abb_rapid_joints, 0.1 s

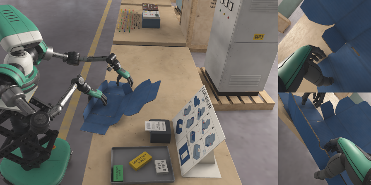R joints 66 37 -63 115 38 -80 51, 510 -38 19, 1 1 -100, 96 29 1, 79, tips 16 -1 125, 21 95 126, 5 91 127, -13 95 122, -28 96 107. L joints 66 30 -43 75 45 -74 15, 672 186 16, -5 1 -100, -98 21 6, 68, tips 15 -6 124, 21 -88 125, 4 -90 125, -13 -88 122, -27 -90 109. Torso joints 204. Base. Camera 744 -1351 1012, 2 83 -56, 100 0 4
T_ROB_R: MoveAbsJ [65.9,36.6,-63.4,114.9,38.3,-80.4,50.6], vmax, fine, tool0;
T_ROB_R: g_MoveTo 78.7;
T_ROB_R: Set_thumb [15.8,-0.7,124.8];
T_ROB_R: Set_index [20.5,95.0,125.8];
T_ROB_R: Set_middle [4.6,91.0,126.6];
T_ROB_R: Set_ring [-12.5,95.4,121.8];
T_ROB_R: Set_little [-27.9,95.6,106.8];
T_ROB_L: MoveAbsJ [66.5,29.6,-43.2,74.9,44.5,-73.8,15.2], vmax, fine, tool0;
T_ROB_L: g_MoveTo 68.5;
T_ROB_L: Set_thumb [15.0,-5.7,124.5];
T_ROB_L: Set_index [20.9,-87.9,125.1];
T_ROB_L: Set_middle [4.5,-90.5,124.8];
T_ROB_L: Set_ring [-12.7,-88.4,121.9];
T_ROB_L: Set_little [-27.2,-90.1,108.9];
Set_torso [203.8];
Set_base [0.0,0.0,0.0];

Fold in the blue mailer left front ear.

T_ROB_R: MoveAbsJ [65.5,36.8,-63.5,115.1,38.8,-81.2,50.9], vmax, fine, tool0;
T_ROB_R: Set_thumb [14.7,0.2,124.8];
T_ROB_R: Set_middle [3.6,93.0,126.6];
T_ROB_R: Set_ring [-12.5,95.6,121.7];
T_ROB_R: Set_little [-27.9,95.7,106.7];
T_ROB_L: MoveAbsJ [63.6,32.4,-42.6,80.7,43.3,-76.1,20.3], vmax, fine, tool0;
T_ROB_L: g_MoveTo 67.6;
T_ROB_L: Set_thumb [15.0,-5.4,124.4];
T_ROB_L: Set_index [20.9,-87.7,125.2];
T_ROB_L: Set_middle [4.3,-87.3,125.8];
T_ROB_L: Set_ring [-12.6,-87.7,121.9];
T_ROB_L: Set_little [-27.1,-90.1,108.9];
